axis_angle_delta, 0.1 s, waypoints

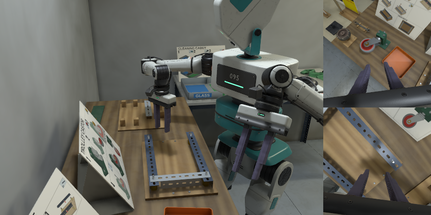R 375 -197 121, 0 1 -100, 15 -99 -1, 50. L 504 364 270, 48 13 -87, 26 -97 0, 43. Base. Camera 1032 738 728, -52 -75 -41, -82 58 -2

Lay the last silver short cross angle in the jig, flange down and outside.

right position: -2.0 -5.0 0.0; rotation: -0.06 0.03 1.00 7.0
left position: 0.0 0.0 0.0; rotation: 0.38 -0.20 -0.90 0.8
base: 0.0 0.0 0.0
